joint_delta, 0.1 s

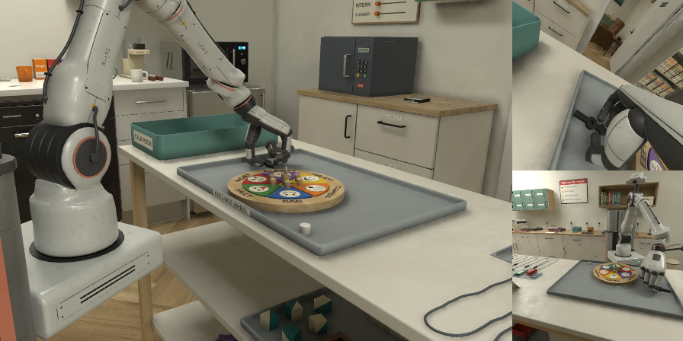R joints 4 19 109 -59 37 70, 667 -113 3, 0 0 -100, 70 -71 0, 14, tips 24 40 154, 25 90 155, 9 62 104, -14 57 93, -31 55 84. Torso joints 376. Base. Camera -505 -677 366, 85 44 -28, 46 -89 1

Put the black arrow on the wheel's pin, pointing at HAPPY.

R500502501501500499495t500504499i500496500m500499495r500500496l501501496 B500500500
